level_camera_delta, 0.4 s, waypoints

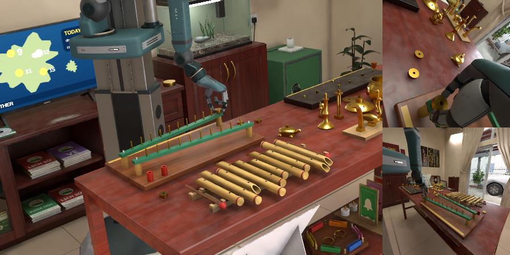R 37 679 1950, 0 100 0, 95 0 -32, 15, tips 16 25 124, 15 67 126, 7 44 73. Base. Camera 1551, -4 36 93, 100 10 0

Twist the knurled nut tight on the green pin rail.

R500500500500499500497t482503500i517497500m500500499 B500500501
